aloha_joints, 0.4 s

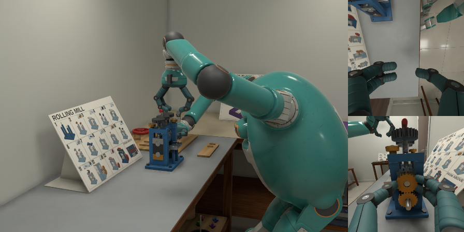R joints 71 87 -80 116 37 40 119, 450 -126 904, 26 97 2, 97 -26 0, 32, tips 0 -24 144, 12 26 146, -12 25 146. L joints 125 79 -63 114 -62 107 -133, 410 210 1076, 0 1 -100, -93 36 1, 34, tips 0 26 130, 12 -25 130, -12 -25 130. Torso joints 394. Base. Camera 313 1593 1369, 7 -97 -22, -100 -7 -1
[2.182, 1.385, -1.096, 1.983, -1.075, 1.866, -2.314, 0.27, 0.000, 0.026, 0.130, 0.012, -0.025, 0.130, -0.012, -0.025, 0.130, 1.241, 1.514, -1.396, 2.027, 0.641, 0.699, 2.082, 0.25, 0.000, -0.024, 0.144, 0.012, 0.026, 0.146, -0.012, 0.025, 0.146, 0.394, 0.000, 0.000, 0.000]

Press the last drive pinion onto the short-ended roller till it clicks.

[2.177, 1.393, -1.095, 1.981, -1.077, 1.864, -2.324, 0.27, 0.000, 0.026, 0.130, 0.012, -0.025, 0.130, -0.012, -0.025, 0.130, 1.254, 1.473, -1.384, 2.028, 0.651, 0.651, 2.075, 0.13, 0.000, 0.008, 0.129, 0.012, -0.002, 0.137, -0.012, -0.001, 0.136, 0.394, 0.000, 0.000, -0.001]
